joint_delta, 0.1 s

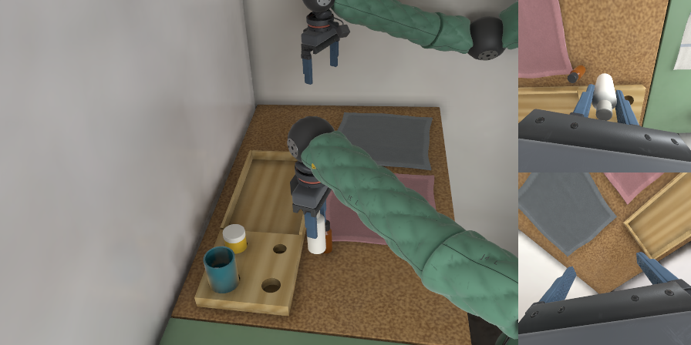R joints 52 -1 -46 79 37 -116 51, 830 115 243, 0 0 -100, 0 100 0, 110. L joints -9 64 0 115 64 -92 35, 554 543 144, 0 0 -100, -23 97 0, 37. Torso joints 825. Base. Camera 81 1180 875, 56 -58 -59, -76 -64 -10

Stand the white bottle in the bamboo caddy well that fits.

R499501500501500500500500 L518504500435504513443495
